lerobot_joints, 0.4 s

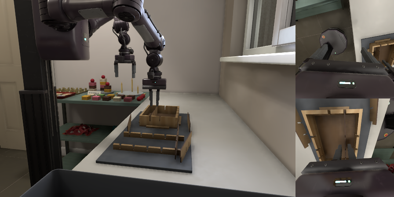R joints 92 28 -111 96 -69 -1 80, 465 -110 94, 0 0 -100, -98 22 0, 18. L joints 131 38 -130 139 -59 12 -120, 321 152 210, -1 0 -100, 84 -54 0, 110. Torso joints 740. Base. Camera 345 -1030 301, 9 98 -19, 100 -9 0
{"right_j1.pos": 91.5, "right_j2.pos": 28.4, "right_j3.pos": -111.5, "right_j4.pos": 96.3, "right_j5.pos": -68.9, "right_j6.pos": -1.0, "right_j7.pos": 80.2, "right_grip.pos": 16, "left_j1.pos": 131.5, "left_j2.pos": 38.1, "left_j3.pos": -130.3, "left_j4.pos": 138.9, "left_j5.pos": -58.7, "left_j6.pos": 12.4, "left_j7.pos": -120.2, "left_grip.pos": 100, "t1.pos": 739.7, "forward.pos": 0.0, "left.pos": 0.0, "turn_left.pos": 0.0}

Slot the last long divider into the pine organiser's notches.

{"right_j1.pos": 96.6, "right_j2.pos": 34.7, "right_j3.pos": -118.3, "right_j4.pos": 98.4, "right_j5.pos": -64.7, "right_j6.pos": 1.9, "right_j7.pos": 46.2, "right_grip.pos": 16, "left_j1.pos": 131.2, "left_j2.pos": 38.0, "left_j3.pos": -130.5, "left_j4.pos": 138.9, "left_j5.pos": -58.5, "left_j6.pos": 11.9, "left_j7.pos": -120.2, "left_grip.pos": 100, "t1.pos": 741.8, "forward.pos": 0.1, "left.pos": -0.1, "turn_left.pos": 0.0}
